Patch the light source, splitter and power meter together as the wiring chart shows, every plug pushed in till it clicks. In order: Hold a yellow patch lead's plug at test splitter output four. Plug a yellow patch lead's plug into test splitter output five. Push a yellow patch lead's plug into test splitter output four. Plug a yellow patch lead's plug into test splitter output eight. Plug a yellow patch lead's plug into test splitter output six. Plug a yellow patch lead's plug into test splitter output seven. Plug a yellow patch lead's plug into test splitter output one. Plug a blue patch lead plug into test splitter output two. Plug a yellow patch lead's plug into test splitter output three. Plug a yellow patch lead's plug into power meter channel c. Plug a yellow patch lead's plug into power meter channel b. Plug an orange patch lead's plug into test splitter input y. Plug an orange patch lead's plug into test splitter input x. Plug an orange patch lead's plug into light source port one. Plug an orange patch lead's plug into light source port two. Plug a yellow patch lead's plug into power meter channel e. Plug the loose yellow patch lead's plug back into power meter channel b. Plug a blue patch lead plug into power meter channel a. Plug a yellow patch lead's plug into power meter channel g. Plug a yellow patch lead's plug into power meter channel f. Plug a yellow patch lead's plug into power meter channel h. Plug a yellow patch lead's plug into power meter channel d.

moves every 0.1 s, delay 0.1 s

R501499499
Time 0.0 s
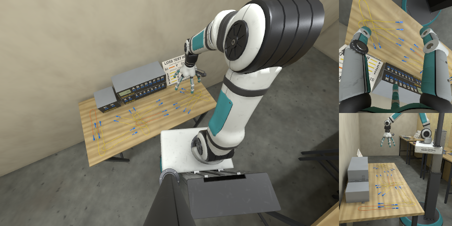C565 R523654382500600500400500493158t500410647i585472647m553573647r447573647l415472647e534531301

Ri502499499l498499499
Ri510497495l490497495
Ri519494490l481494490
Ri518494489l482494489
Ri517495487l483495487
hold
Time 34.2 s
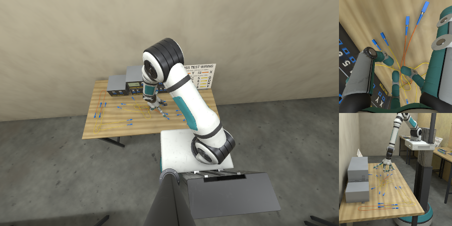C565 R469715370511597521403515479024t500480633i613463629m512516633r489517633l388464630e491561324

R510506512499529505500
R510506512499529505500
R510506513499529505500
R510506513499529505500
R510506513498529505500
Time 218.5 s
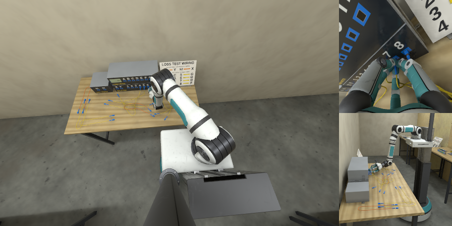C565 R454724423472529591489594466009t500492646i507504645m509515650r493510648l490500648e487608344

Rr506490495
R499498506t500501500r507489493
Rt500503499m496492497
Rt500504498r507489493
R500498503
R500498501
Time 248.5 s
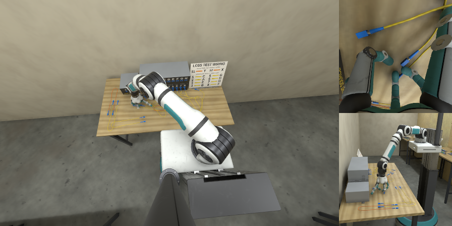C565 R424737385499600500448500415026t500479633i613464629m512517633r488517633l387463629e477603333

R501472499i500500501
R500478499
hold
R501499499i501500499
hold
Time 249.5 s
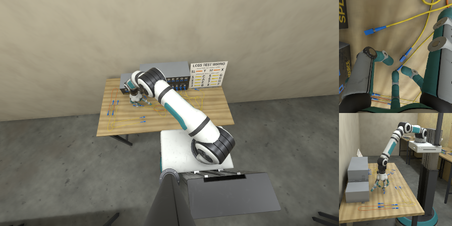C565 R424729385499600500448500415026t500479633i612464631m513517633r488517633l387463629e477596332

R502493497511483496500
R502494496513479495500i501500499
R501494496514477495500
R502494497513475495500
R503493497511474497500
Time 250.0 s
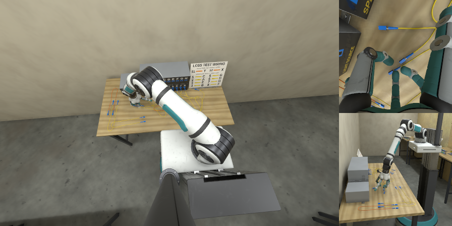C565 R424727385503598521479521405024t500480633i613463629m512516633r488517633l387463629e475589327

R503493497510474498500
R503493497509474499500
R503493497507473499500
R504493498505472500500
R504493498504472501500
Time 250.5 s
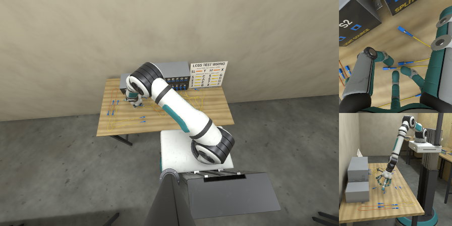C565 R425723384492593537527538411024t500480633i613463629m512516633r488517633l387463629e475581323

R505493498502472501500
R505493497501474501500
R504496497500481500500
R503498497499489500500
R502499497499493500500
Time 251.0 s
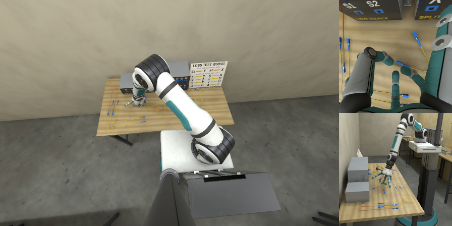C565 R426720383474591532564541435024t500480633i613463629m512516633r488517633l387463629e481576326

R502499498499494500500
R503499498500495499500
R503499498500496499500
hold
R501499498499499500500
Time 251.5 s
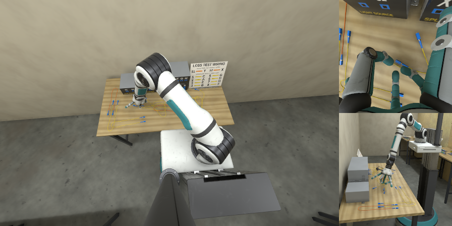C565 R426720382471591530571541443024t500480633i613463629m512516633r488517633l387463629e482575327

hold
R501499499
hold
hold
R501499499500500500500
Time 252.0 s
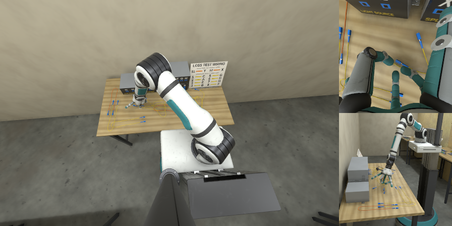C565 R426720382471591530571541444024t500480633i613463629m512516633r488517633l387463629e482575327

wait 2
R502500495500498500500
R503500493500495500500
R504500492500492501500
R505501491500491501500
R505501490499490501500
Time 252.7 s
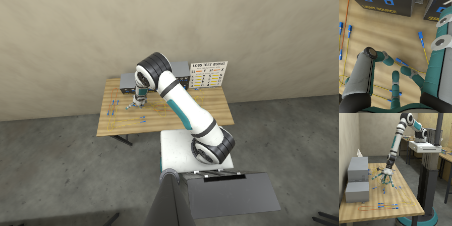C565 R427721380469591528575542449024t500480633i613463629m512516633r488517633l387463629e483575327

R504501490498490501500
R504502491497490500500
R505502491497490499500
R506503493497490499500
R506504496497490498500
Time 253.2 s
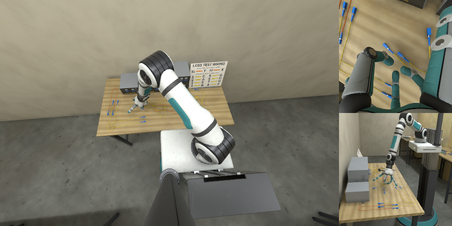C565 R428722375464592517584540463024t500480633i613463629m512516633r488517633l387463629e485575329

R505504501497490498500
R504503506498490497500
R503502508499490496500
R502501508500491496500
R503501507500494496500
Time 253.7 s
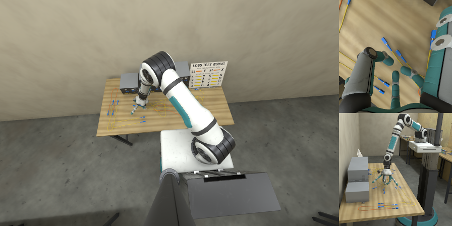C565 R430724377466594507591534477024t500480633i613463629m512516633r488517633l387463629e486578332

R503501505500496497500
R502500503
hold
hold
hold
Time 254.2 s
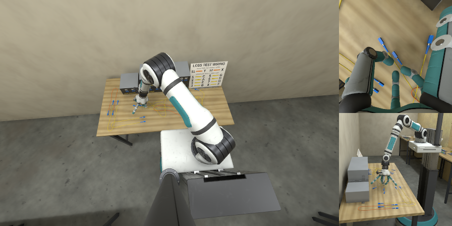C565 R431725379470595505594531483024t500480633i613463629m512516633r488517633l387463629e486580333

R501507499
R501516498500499501500
R501521498500498500500
R501520499
R501515499
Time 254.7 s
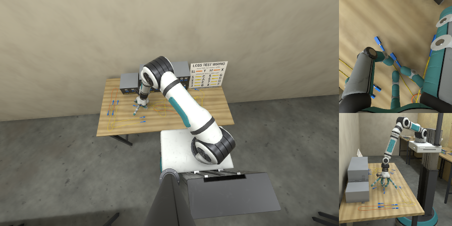C565 R430733379470595505594530485024t500480633i613463629m512516633r488517633l387463629e485585335

R501509499
R501503499
hold
R501501499
hold
Rt500502500m499498500r500499501
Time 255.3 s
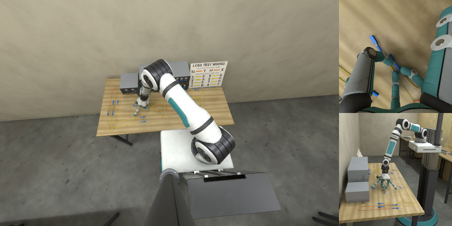C565 R430736379470595505594530485023t500480633i613463629m512516633r489515632l387463629e484589336

Rt500505500m497496500r502497501
R501501499500499501500t500505500m497496500
Rt500504500m497496500r503497501
Rt500502499i499500501m499499499r501500500l501500501
Rt500504497i496501504m498497498r502498499l504501504
Rt500501500i499500500m499499500r501499501l501500500
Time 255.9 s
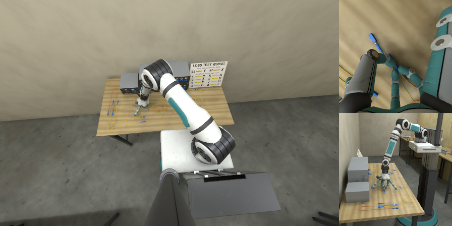C565 R430736379469595504594531485013t500486633i613463629m509511633r491511632l387463629e484589336

Ri501500499m500500501r500501501l499500499
Rt500502499i501500499m499499499r501500500l500500499
Rt500504498i498501501m498498498r502498499l506502505
Rt500503498i496501503r502499499l506502505
Rt500502499l505502504
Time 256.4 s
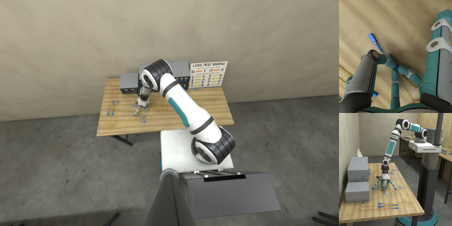C565 R430736379469595504594531485011t500488632i609465633m508511632r491511632l390464631e484589336

R501499499t500501500m499499499r501500500l505502504
R501495499i504499497
R501487499t500499500i506498495m499499500l501500501
R501470499i506498495l498499499
R501461499i505498496r501500500l496499497
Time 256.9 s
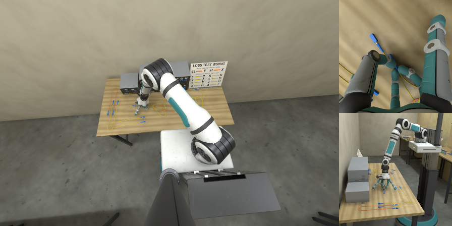C565 R431734379469595504594531485011t500488632i605466637m509511632r491511632l397467637e485587335

R501474498l496499497
Ri504499496l497499497
Rl497499498
Ri501500499l498499498
Rl498499499
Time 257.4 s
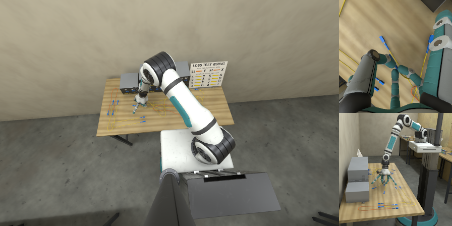C565 R430724379469595504594531485011t500487632i609465632m508510633r491511632l391465633e486579333

Ri492502506l503501502
Ri487504509l508503506
Ri487504509l513504509
Ri487504508l513504509
Ri486505507l514504508
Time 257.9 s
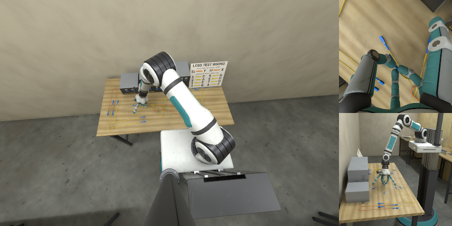C565 R430724379469595504594531485011t500487632i599468640m508510633r491511632l398467638e486579333

Ri486505507l514505507
Ri486505506l514505506
Ri485505505l515505506
Ri485505504l515505505
Ri485505503l515505504
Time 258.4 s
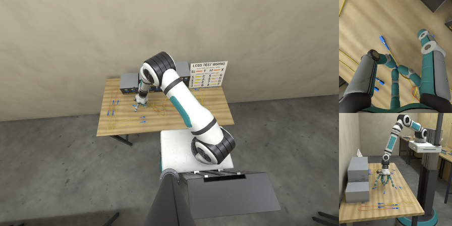C565 R430724379469595504594531485011t500487632i578475650m508510633r491511632l419474649e486579333

hold
hold
Ri499500499l495498497
Ri485505501l515505501
Ri485505501
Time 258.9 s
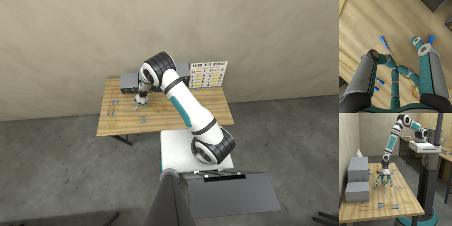C565 R430724379469595504594531485011t500488632i564480652m508510633r491511632l433478652e486579333

Ri485505500l515505501
Ri485505499l515505500
Ri485505498l515505499
Ri486504498l515505498
Ri487504498l515505497
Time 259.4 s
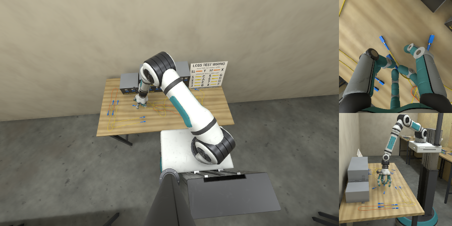C565 R430724379469595504594531485011t500487632i541487652m508510633r491511632l455486653e486579333

hold
hold
Ri489503497l511503498
Ri489503497l511503498
Ri490503497l510503497
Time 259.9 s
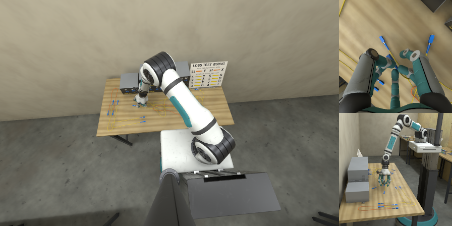C565 R430724379469595504594531485011t500487632i526491650m508510633r491511632l471491650e486579333

Ri494502498l509503497
hold
hold
Ri499501500
hold
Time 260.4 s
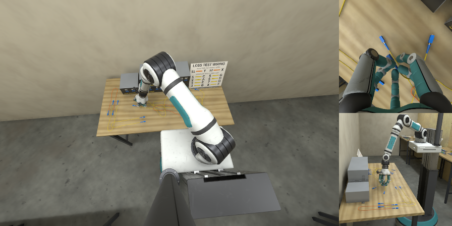C565 R430724379469595504594531485011t500487632i516495647m508510633r491511632l485495647e486579333

hold
Rt500497508i494502500l506502500
hold
Rt500496507i494502499l506502499
Rt500493507i495501499l504502500
Rt500491507l505502500
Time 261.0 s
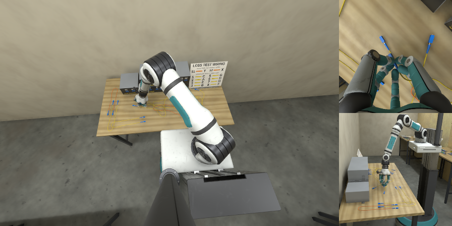C565 R430724379469595504594531485014t500483641i511497647m509510633r491511632l490496647e486579333

Rt500490507i494502499l506502499
hold
hold
Rt500502498i496500497l502499498
Rt500503498i498499498l500498499
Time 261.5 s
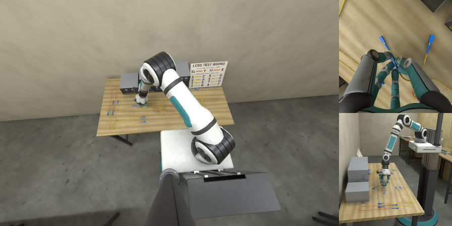C565 R430724379469595504594531485021t500473649i510498648m509510633r491511633l490498649e486579333

Ri498498498l500497499
Ri496499497l503498498
Ri492502495m504505499r496505499l507501496
Ri488504493m504506501r496506501l512503493
Rt500502499m506510506r494510506
